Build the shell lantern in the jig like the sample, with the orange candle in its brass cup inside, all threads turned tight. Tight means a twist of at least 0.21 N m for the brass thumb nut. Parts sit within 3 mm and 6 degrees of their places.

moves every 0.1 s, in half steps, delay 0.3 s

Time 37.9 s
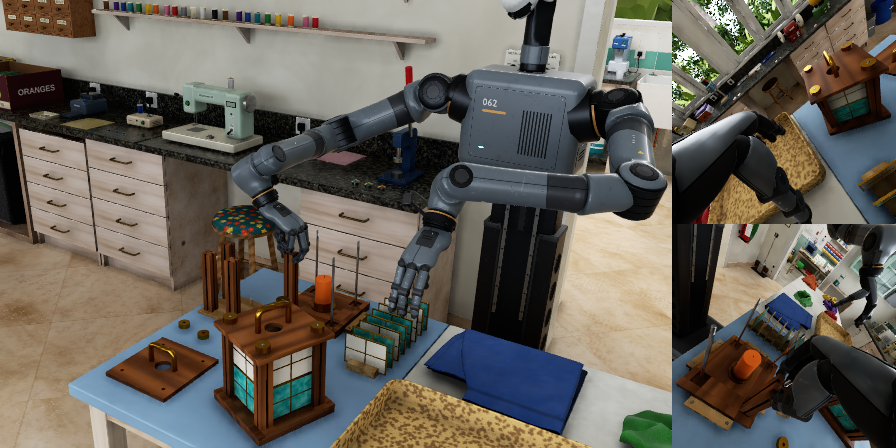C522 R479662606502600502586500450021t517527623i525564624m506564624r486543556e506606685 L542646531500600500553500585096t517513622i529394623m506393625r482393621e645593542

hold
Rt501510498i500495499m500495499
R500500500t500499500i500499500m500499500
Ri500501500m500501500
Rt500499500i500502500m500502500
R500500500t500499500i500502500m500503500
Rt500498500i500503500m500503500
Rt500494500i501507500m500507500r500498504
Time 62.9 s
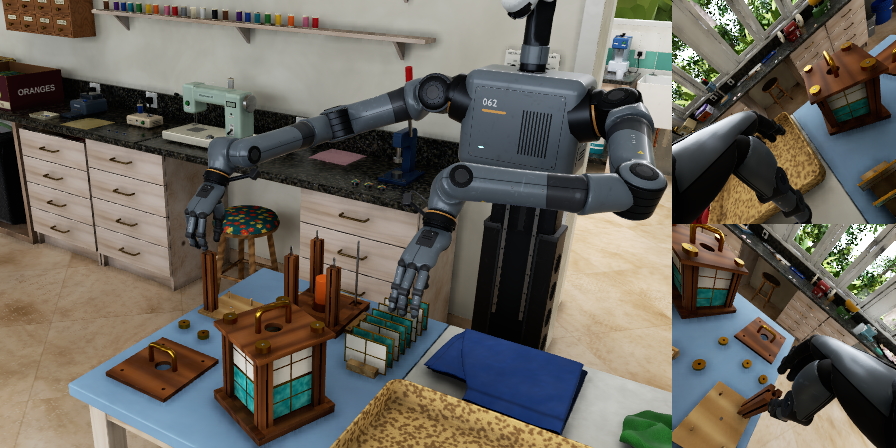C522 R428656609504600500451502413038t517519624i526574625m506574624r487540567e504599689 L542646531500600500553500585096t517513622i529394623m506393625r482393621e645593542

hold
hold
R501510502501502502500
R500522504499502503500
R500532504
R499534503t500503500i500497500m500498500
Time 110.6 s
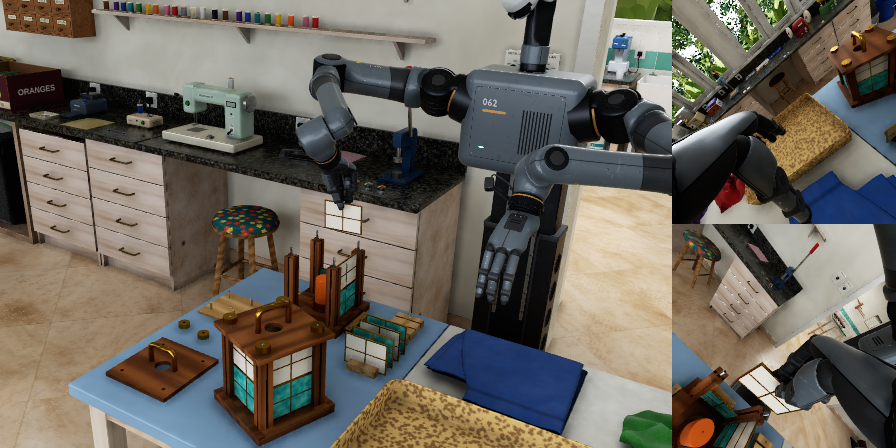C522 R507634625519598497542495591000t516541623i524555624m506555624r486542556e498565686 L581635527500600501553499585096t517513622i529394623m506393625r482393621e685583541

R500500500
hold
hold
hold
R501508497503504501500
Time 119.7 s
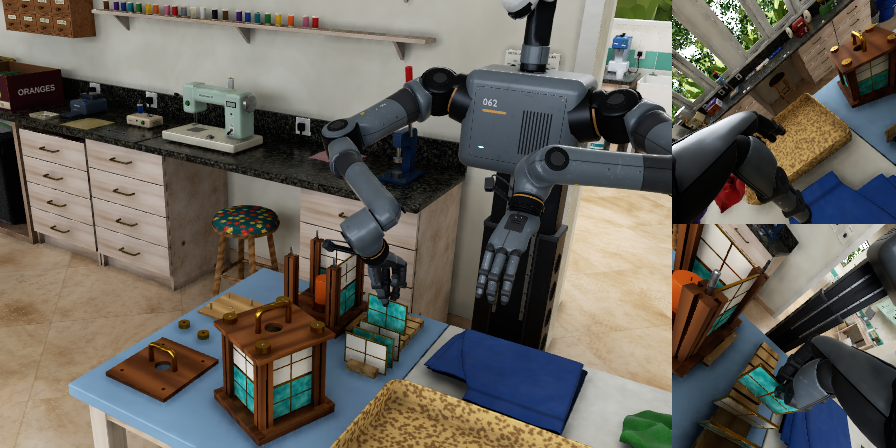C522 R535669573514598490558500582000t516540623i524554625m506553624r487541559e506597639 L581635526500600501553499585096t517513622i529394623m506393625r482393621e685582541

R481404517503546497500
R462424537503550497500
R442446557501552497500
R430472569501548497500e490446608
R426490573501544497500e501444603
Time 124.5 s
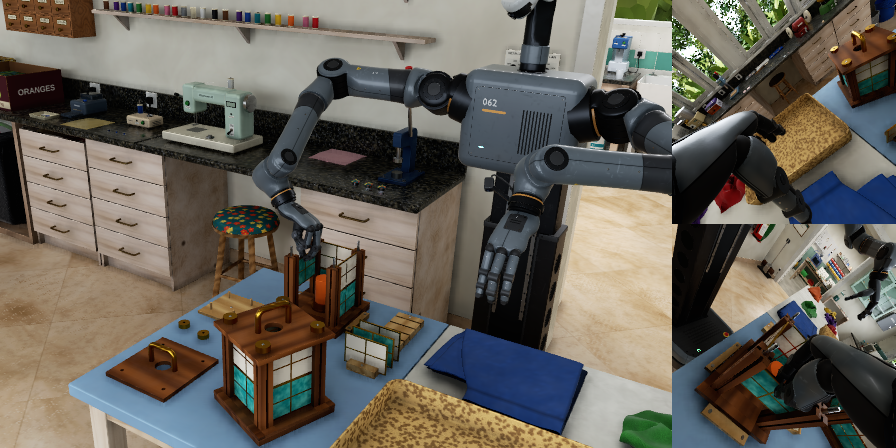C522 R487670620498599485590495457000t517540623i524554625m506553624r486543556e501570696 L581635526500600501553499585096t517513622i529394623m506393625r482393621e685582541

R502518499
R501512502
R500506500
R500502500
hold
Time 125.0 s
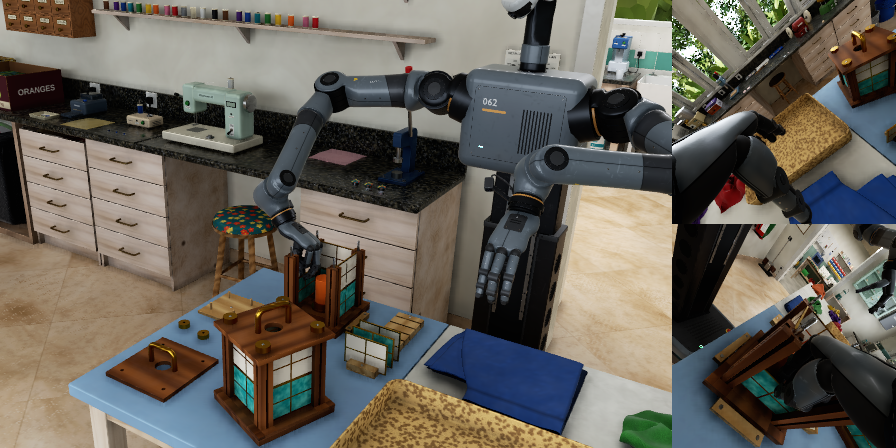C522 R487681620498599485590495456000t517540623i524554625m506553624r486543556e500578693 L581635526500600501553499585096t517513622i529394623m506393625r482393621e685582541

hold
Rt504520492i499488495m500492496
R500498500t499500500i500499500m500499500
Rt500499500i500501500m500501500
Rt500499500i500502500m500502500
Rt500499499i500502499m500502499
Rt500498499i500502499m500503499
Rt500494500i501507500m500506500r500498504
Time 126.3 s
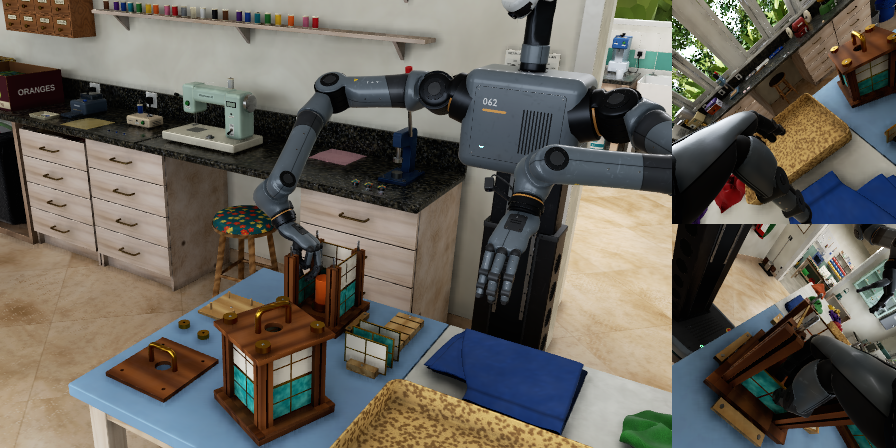C522 R487681620498599485590495456012t517533623i525561625m506560624r487541559e500579693 L581635526500600501553499585096t517513622i529394623m506393625r482393621e685582541

R502410499500498500500
R505410496
R523428472500486500500
R547454444500472500500
R561472426500464500500
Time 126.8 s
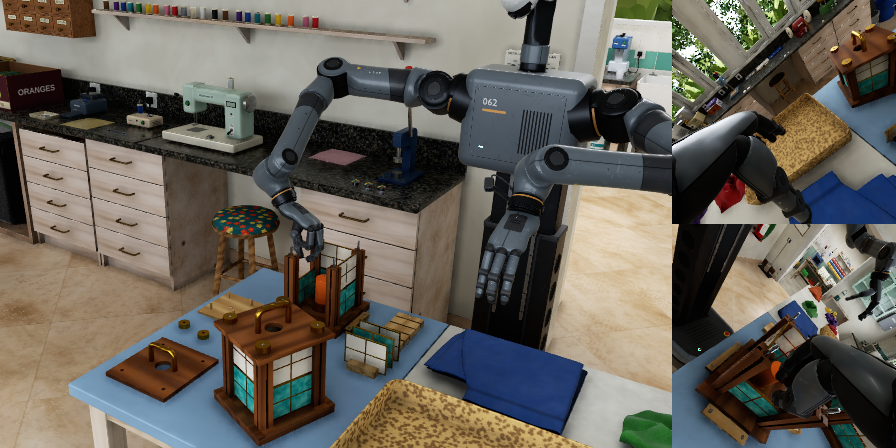C522 R487665620497599485590496457014t517532623i525562625m506562624r487540566e501568696 L581635526500600501553499585096t517513622i529394623m506393625r482393621e685582541

R563474421500460500500e479542450
R563474421500460500500e481544438
R565474420499462503500e484544435
R566476424499462503500e487540423
R565474425500462500500
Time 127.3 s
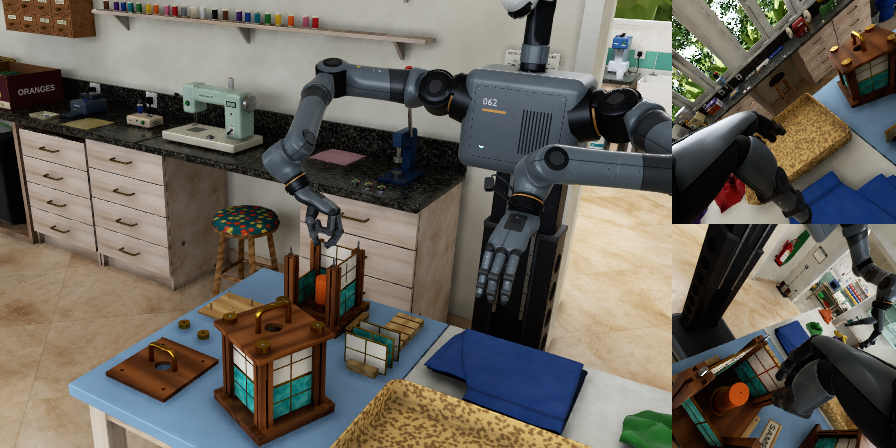C522 R500652605501599484598496482014t517532623i525562625m506562624r487540567e499570690 L581635526500600501553499585096t517513622i529394623m506393625r482393621e685582541

R564476423500462500500
R565478420498460501500
R562496424498454501500
R558518430499446503500
R546550446497442503500e533530399
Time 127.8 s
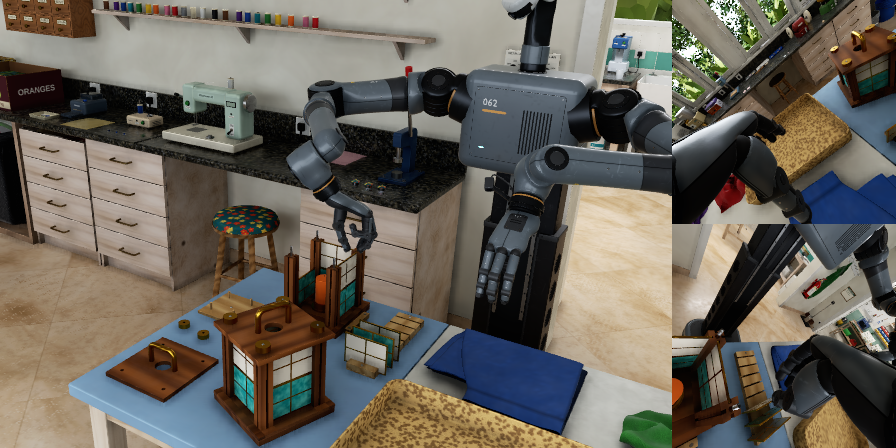C522 R517645583506599485598497519014t517532623i525562625m506562624r487540567e496581668 L581635526500600501553499585096t517513622i529394623m506393625r482393621e685583541

R527580468496444502500e536530420
R511596486498448501500
R503602497498452501500
R500594500496458502500
R498580501496464502500
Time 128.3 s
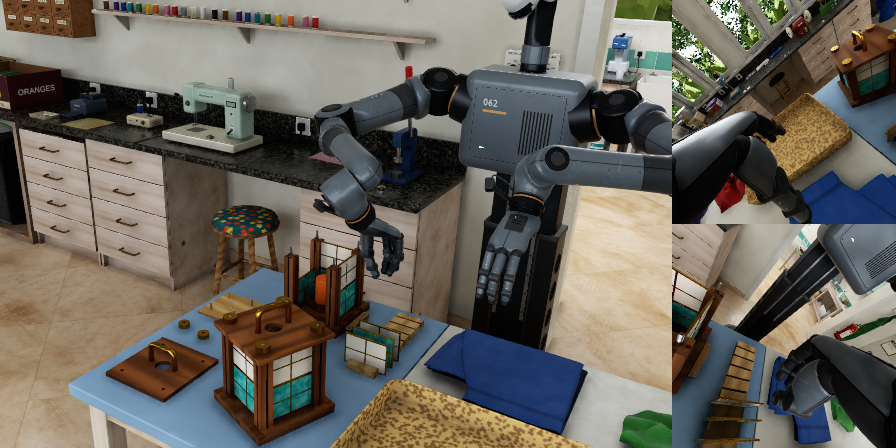C522 R531654567512599488576499565014t517532623i525562625m506562624r487540567e503591640 L581635526500600501553499585096t517513622i529394623m506393625r482393621e685583541

R499554503498474501500
R501530502498486501500
R500514500498494501500
hold
hold
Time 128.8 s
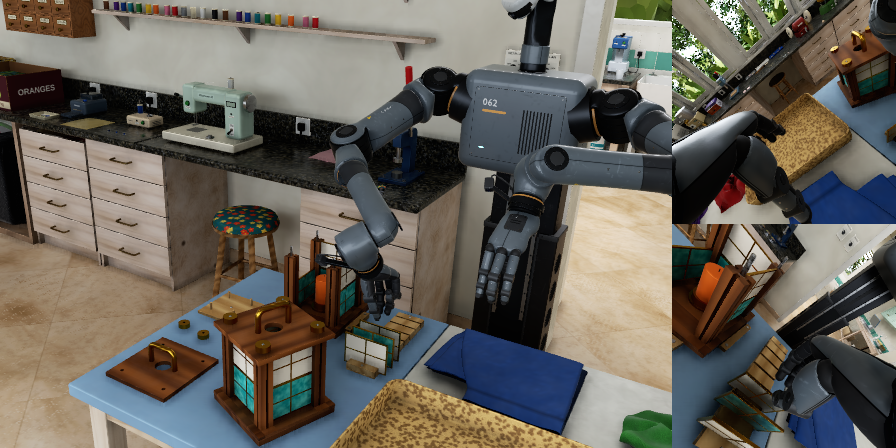C522 R532677567516598492547500588014t517532623i525562625m506562624r487540567e513600629 L581635526500600501553499585096t517513622i529394623m506393625r482393621e685582541

hold
hold
R500508500
R498518501502502499500
R498526501
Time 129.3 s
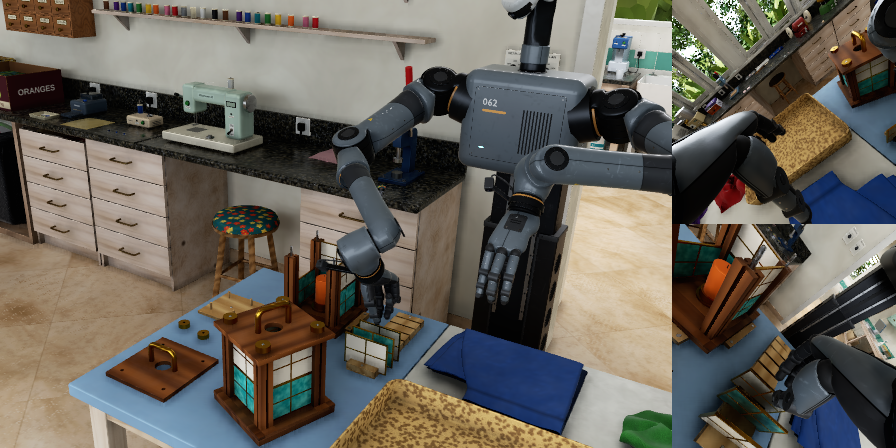C522 R531679567515598491545501589014t517532623i525562625m506562624r487540567e514601629 L581635526500600501553499585096t517513622i529394623m506393625r482393621e685582541

R498528501t500502500i500497500m500498500
R500522500t500504500i499495500m500496500
R500514500i499494500m500496500
Rt500504500i499494499m500496500
Rt500503500i499494499m500496500
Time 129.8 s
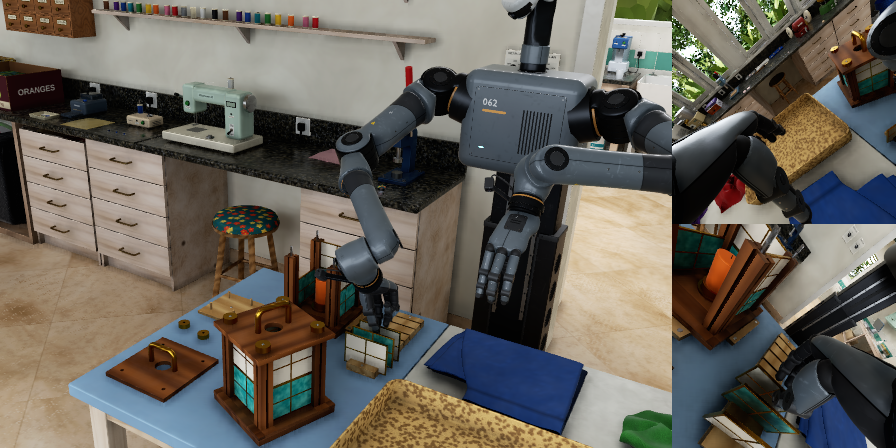C522 R531685567516598492546500589012t517533623i525561625m506561624r487540567e516603627 L581635526500600501553499585096t517513622i529394623m506393625r482393621e685582541

Rt500503500i500495500m500495500
Rt500499500i500501500m500495500
R500500500t501506498i500497499m500498499
Rt503522491i499490495m500492495r500500498
Rt505535483i499483492m500487491r500500497
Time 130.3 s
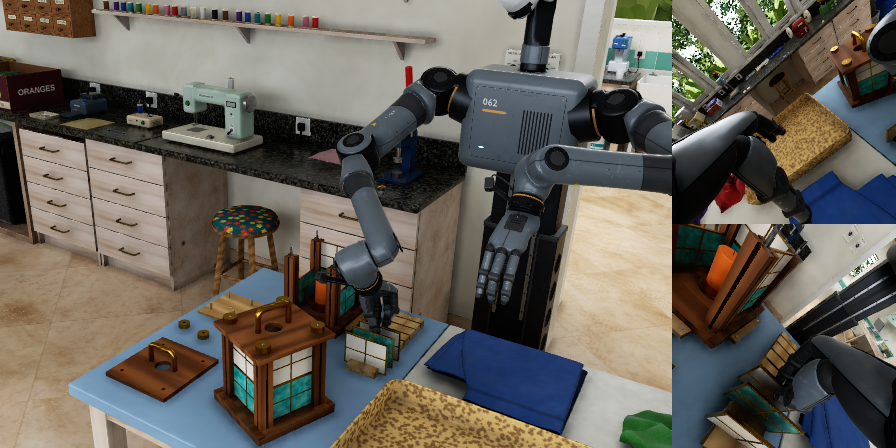C522 R531686567516598492546500589002t517536624i524554625m506554625r487540567e517604627 L581635526500600501553499585096t517513622i529394623m506393625r482393621e685582541

Rt506537480i498480490m500484490
R500496500m500484490r500500497
R500484500r500500497
R500468500500502500500i498480490e484482507
R500446500500512500500r500500497e473474517
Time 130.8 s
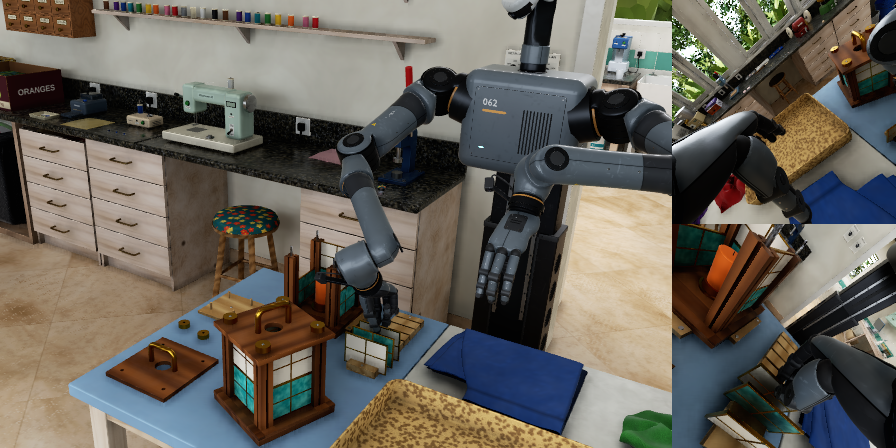C522 R531686567516598492546500589000t516540623i524554624m506553623r487540564e517604627 L581635526500600501553499585096t517513622i529394623m506393625r482393621e685582541

R498428501500520500500e467470524
R499410503502530499500
R501398502502538499500r500501497
R501394502501540497500
R499394503501540497500e467458539
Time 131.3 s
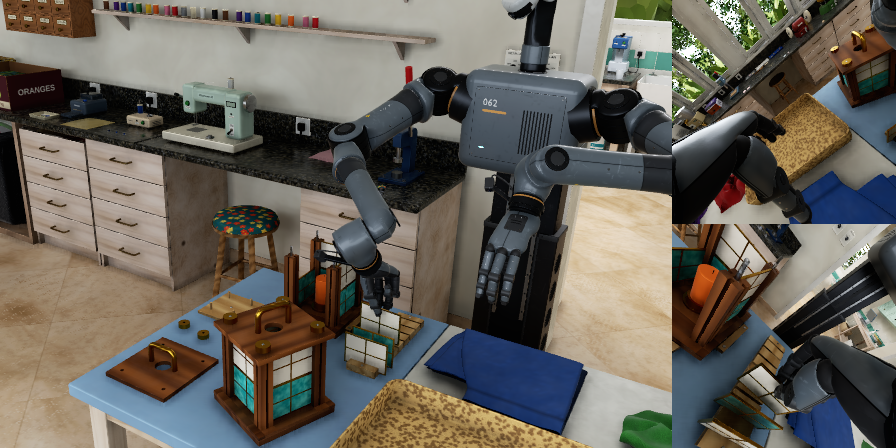C522 R531672566514598490555500583000t517540622i524554624m506553623r487541560e511599631 L581635526500600501553499585096t517513622i529394623m506393625r482393621e685583541

R492398510503544497500e466454551
R480404524503548497500r500501499
R462426548501552497500
R447450566501552497500
R437476579500546496500
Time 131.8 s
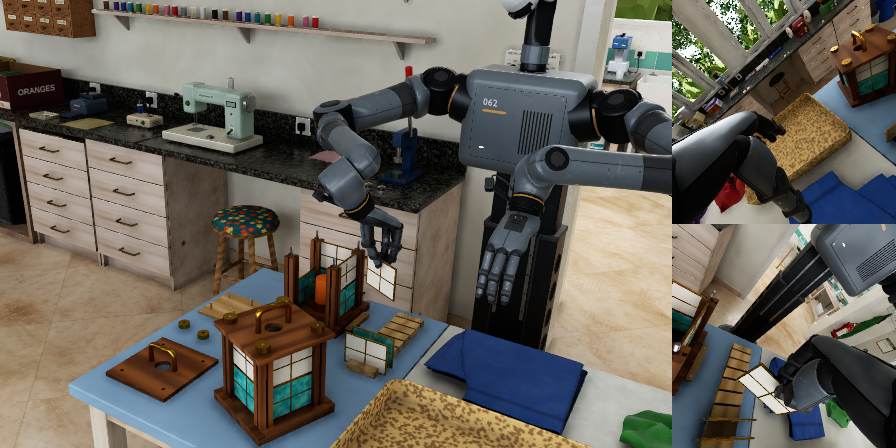C522 R530643568511599487584498555000t517540622i524554624m506553623r487542557e501588643 L581635526500600501553499585096t517513622i529394623m506393625r482393621e685583541

R432492582500542496500
R432500582501540497500e503446604
R433500581501540497500
R435500580501540497500
R433500581502540499500
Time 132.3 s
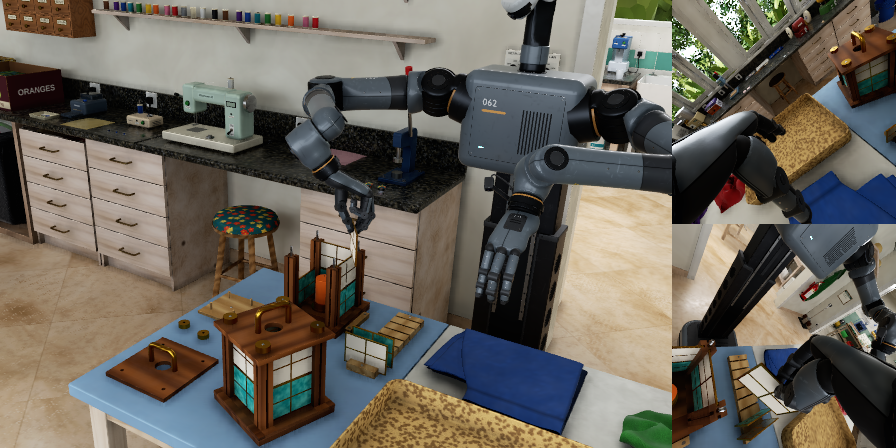C522 R513634588506598483599496512000t517540622i524554624m506553623r486542556e496577672 L581635527500600501553499585096t517513622i529394623m506393625r482393621e685583541

R432500582500540500500
R433500581499538498500
R443502568501532497500
R456506553502526499500
R474510529500516500500
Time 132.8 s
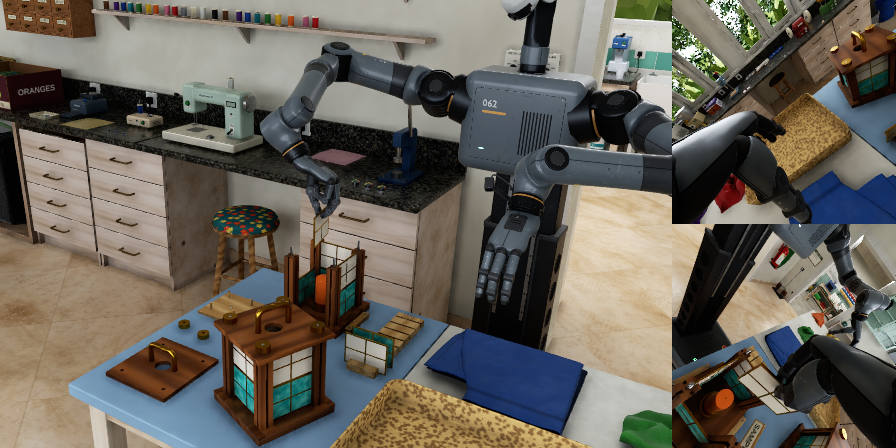C522 R495634610500598482596495473000t517540622i524554624m506553623r486542556e502559695 L581635526500600501553499585096t517513622i529394623m506393625r482393621e685583541

R492512510
R499508503
R500504500
hold
hold
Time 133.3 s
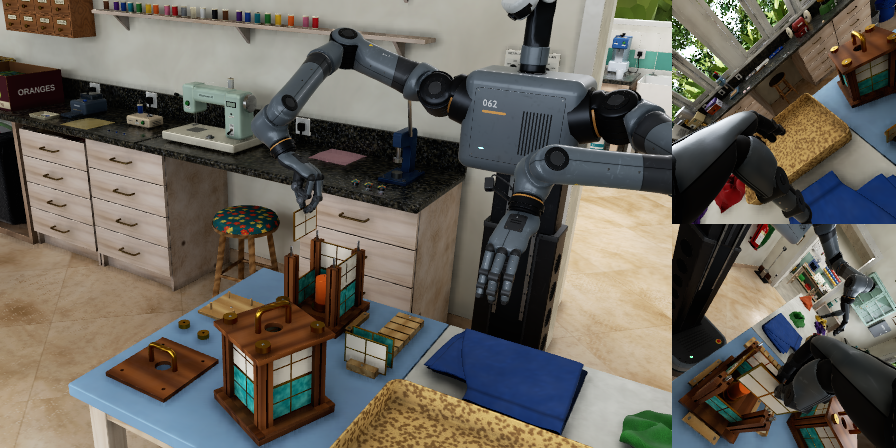C522 R487636620499598482591494458000t517540622i524554624m506553623r486542556e507550700 L581635526500600501553499585096t517513622i529394623m506393625r482393621e685583541

hold
R502508499503502501500
R502518499505504502500
R502524499
R500526500
R501522502
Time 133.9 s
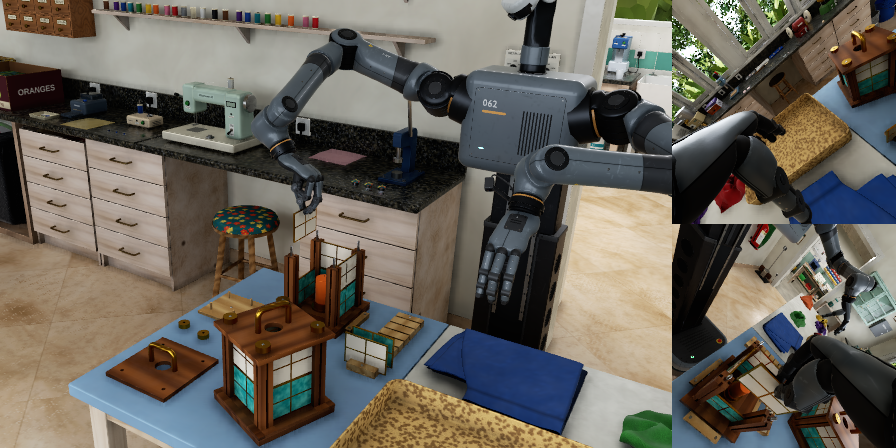C522 R487637620498599483590495458000t517540622i524554624m506553623r486542556e507551700 L581635526500600501553499585096t517513622i529394623m506393625r482393621e685583541

R501514502
R500506500i498479489m500484491
hold
hold
hold
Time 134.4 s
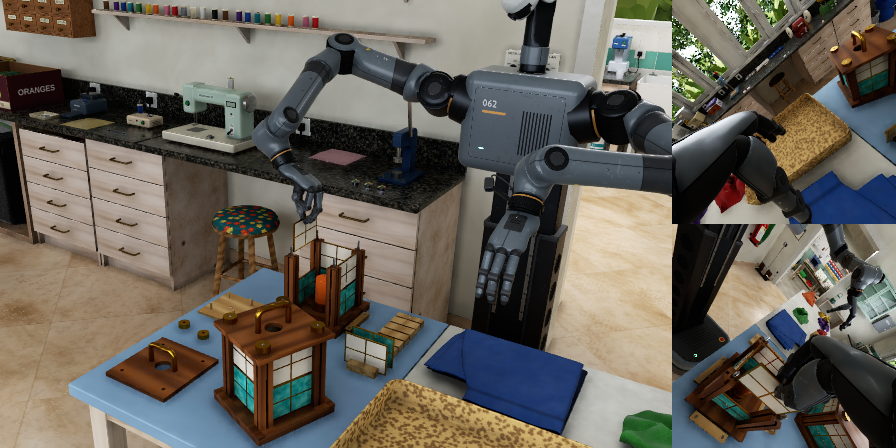C522 R487643620498599485590495457000t517540622i524554624m506553623r486542556e506554699 L581635526500600501553499585096t517513622i529394623m506393625r482393621e685583541

R500504500
R500508500
R500510500
R502510499
R502510499
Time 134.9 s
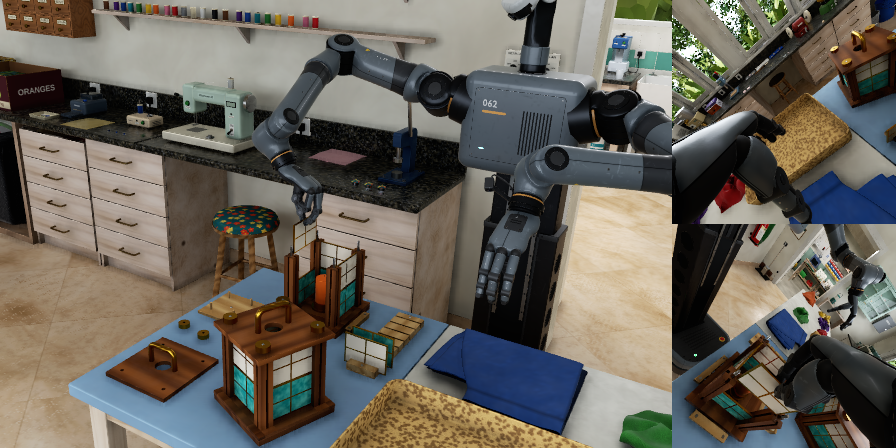C522 R487644620497599485590496457000t516540622i524554624m506553624r486542556e505554699 L581635526500600501553499585096t517513622i529394623m506393625r482393621e685583541

hold
hold
hold
R500516500
R500536500
R501556502
